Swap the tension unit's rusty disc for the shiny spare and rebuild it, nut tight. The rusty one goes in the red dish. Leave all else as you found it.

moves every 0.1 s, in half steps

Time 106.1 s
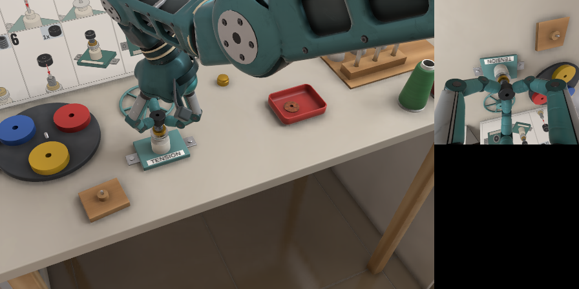C548 R478642390478597507407477528022t500480635i517510635m484510635e516560345

R498498499500624500500
R498498499500626500500
R498498499499626502500
R497498500499626502500
R497498500500626500500
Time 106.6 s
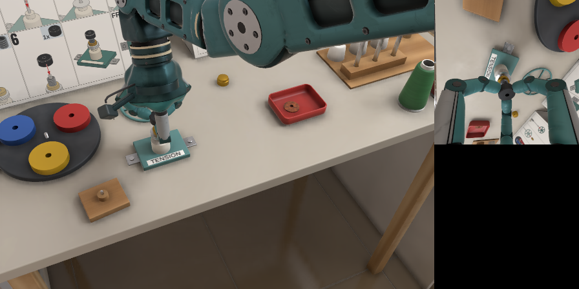C548 R479642390497597522485478596022t500480635i517510635m483510635e518560347

R497498500502624501500
R497498500502624501500
R497498500502626501500
R499498502502626501500
R499498502502626501500
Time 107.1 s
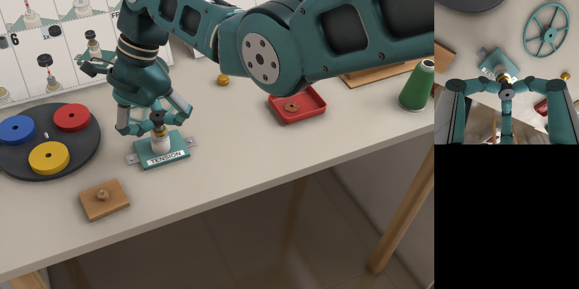C548 R479642390519597513579477556022t500480635i517510636m483510635e523567343

R499498502502626501500
R499498502502624501500
R499498502502618501500
R497498500502576501500
R497498500500530500500
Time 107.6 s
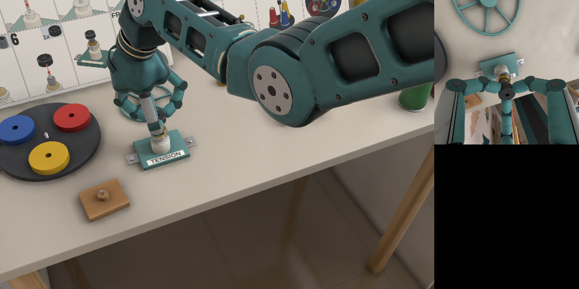C548 R479642389520598491591478464022t500480635i517510636m483510635e525572338

Ri488494492
R499498502501500498500
hold
hold
R499498502498496499500t500505497i491496494m508495495
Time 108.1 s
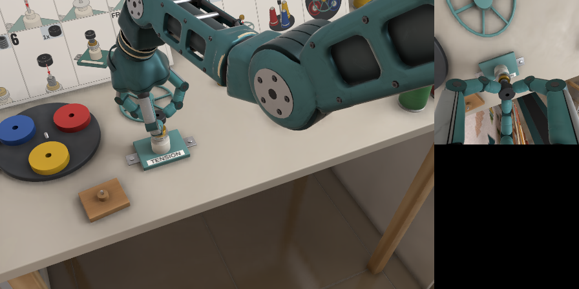C548 R479642389520598492590478461022t500480635i517510636m483510635e526572338

R499498502498494499500t500502499i497498498m503498498
R499498502500490500500t500499500i501500500m499500500
R500498500500478500500t500498500
R500500500498440499500t500498500i501501500m499501500
R501500498500402497500t500497500i502501500
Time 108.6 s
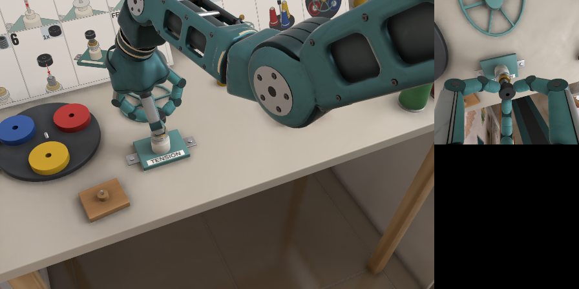C548 R479642390522597496596478481026t500479635i519511636m482511636e525571339

R501500498498380499500t500497500i503502499m497501499
R501502498498376499500
R500502500498376499500
R500500500500376500500i501500500m499501500
R500498500497376500500t500499501i501500501m499501501
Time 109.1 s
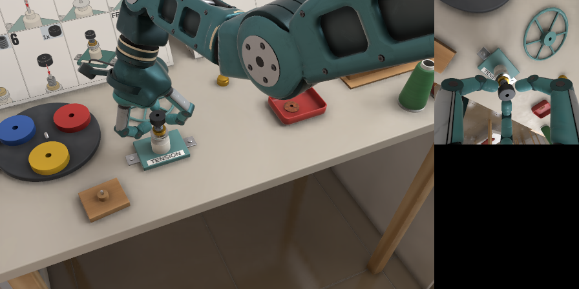C548 R479642390514597519562477575032t500476635i522512635m479512635e522566343

R501500498498376499500
R500500500498376499500t500499501
R500500500498376499500
R500498500498376499500
R498500499500376500500
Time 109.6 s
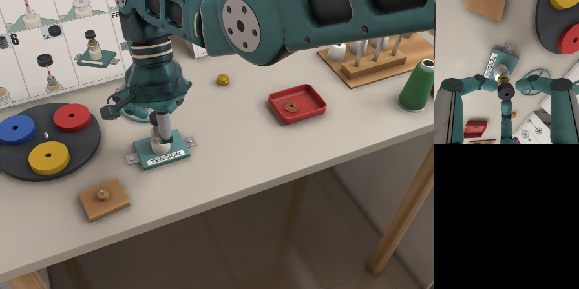C548 R479642391491597521460477589034t500474636i522513636m478513636e517559347

R498500499500376500500
R498498499500376500500
R500498497501376498500
R500500497501376498500
R500502497501376498500
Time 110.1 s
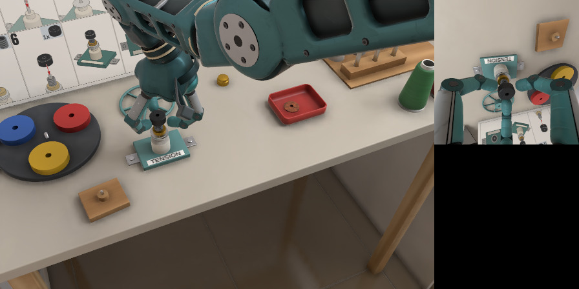C548 R478642390477597501403477504034t500474636i522513636m478513636e517562344

R498500499500376500500
R501500498500376500500
R500500500501376498500
R500502500501376498500
R501500498500376500500
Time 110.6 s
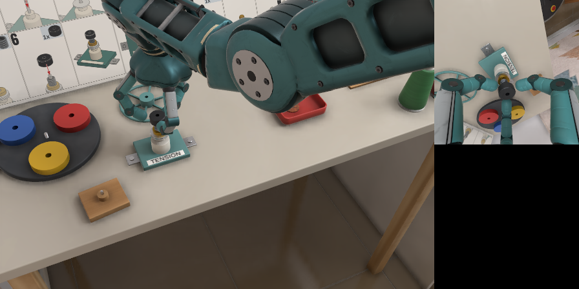C548 R478642389489597480453477415034t500474636i522513636m478513636e520568339

R501500498502378501500
R503500500502384501500
R502500501502426501500
R500500503502470501500
hold
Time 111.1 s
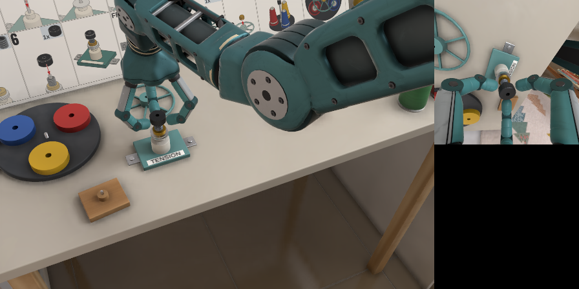C548 R479642389506597479526478406034t500474636i522513636m478513636e524571337

hold
R501500498t500503500i498499500m502499500
Rt500505500i496498500m504498500
hold
Rt500504500i496498500m504498500
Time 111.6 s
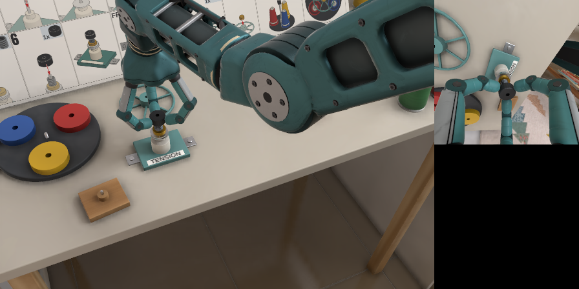C548 R479642389505598479526478406027t500479636i519511636m481511636e524572337

Rt500503500i496498500m504498500
Rt500498500i499500500m501499500
Rt500501498i495497497m504498497
Rt500505496i491495493m508495494
R500500500498508499500t500509494i487493490m512493491
R500500500498550499500i488493492m511493493
R500498500498596499500t500507496
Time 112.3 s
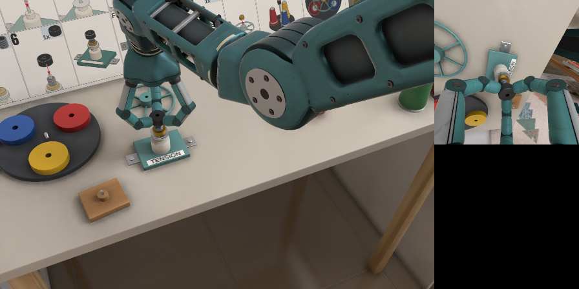C548 R479642389501597477504477403022t500480634i517510635m484509635e523571337

R501498498500620500500i489494493
R501498498500626500500
R501498498501626498500
R500498500500626497500
R498498499498626499500
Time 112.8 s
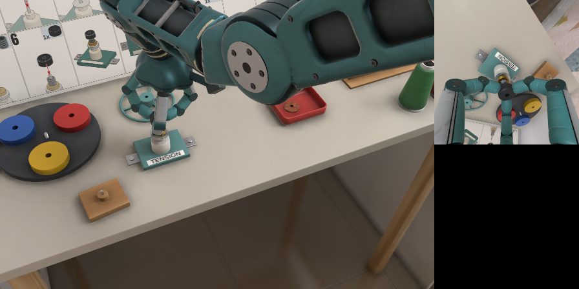C548 R478642390480597489414477454022t500480635i517510635m484509635e519566340

R500498497500626500500
R500498497500626500500
R500498500498626499500
R498498499498626499500
R498498499500624500500
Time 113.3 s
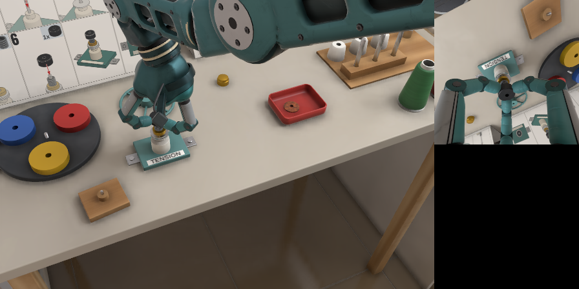C548 R478642390482598513421478557022t500480635i516510635m484509635e515558347

R498498499500626500500
R498498499500626500500t500507497m511493492
R498498499500626500500
R498498499502626501500
R498498499502626501500
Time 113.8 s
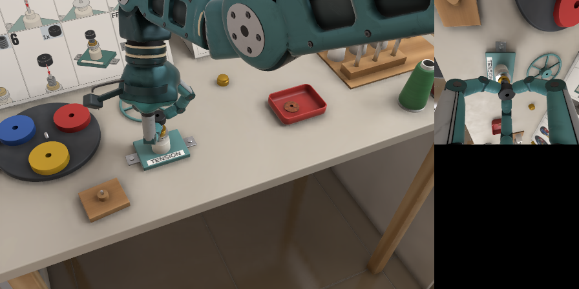C548 R479642390505597522517478596022t500480635i517510635m484509635e519560347

R500498500502626501500
R500498500502626501500
R500498500502626501500
R500498500502626501500
R500498500502626501500
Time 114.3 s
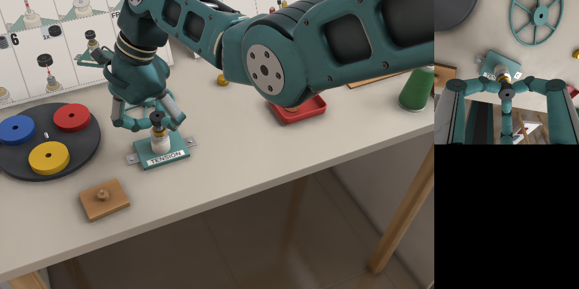C548 R479642390522597505594477526022t500480635i517510636m484509635e524568342

R500498500501626498500i490493492m510492491
R500498500501616498500i490493492m510492491
R498498499502576501500i490493492m510492491
R498498499502530501500i490493492m510492492
Ri490493492m510492492
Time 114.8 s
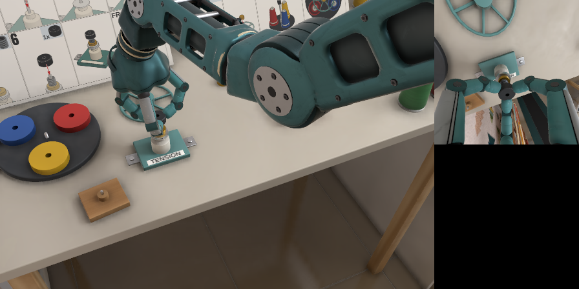C548 R479642389520597491590478462022t500480635i517510636m484509635e525572338

Ri489493492m510492492
Ri490493492m510492492
Ri490493492m510492492
Rt500503498i494496496m505496496
R500498500500496500500t500499500i499500500m501500500
R500498500500492500500i501500500m499500500
R500498500500490500500t500498500i501501500m499501500
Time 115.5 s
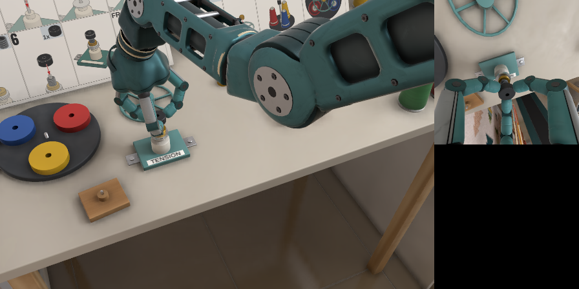C548 R479642389521597492591478464025t500479636i518510636m483510636e525572338

R500500500498464499500i501501499m499501499
R501500498500420497500t500497499i502501499m498501499
R500500500500388500500i503502499m497502499
R500500500499378502500t500497500
R502500501499376502500m498501500
